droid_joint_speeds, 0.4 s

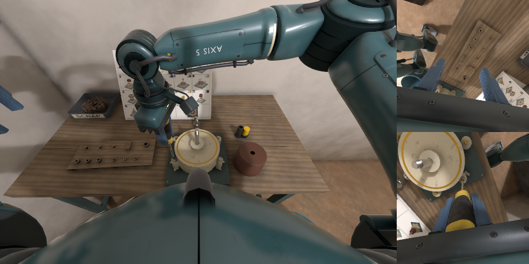R joints 107 -1 -96 94 -73 84 16, 348 89 189, -1 -3 -100, -98 22 0, 29. L joints 134 86 -103 119 -71 115 -33, 311 389 298, 1 0 -100, 94 34 1, 62. Torso joints 389. Base. Head 0 50. Camera 106 0 493, 64 0 -77, 0 -100 0

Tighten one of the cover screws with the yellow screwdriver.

[0.14, 0.01, -0.16, -0.02, 0.20, -0.18, 2.05, 1.00, 0.00, 0.00, 0.00, 0.00, 0.00, 0.00, 0.00, 0.44, -0.001, 0.000, 0.000, 0.000, 0.00, 0.00]
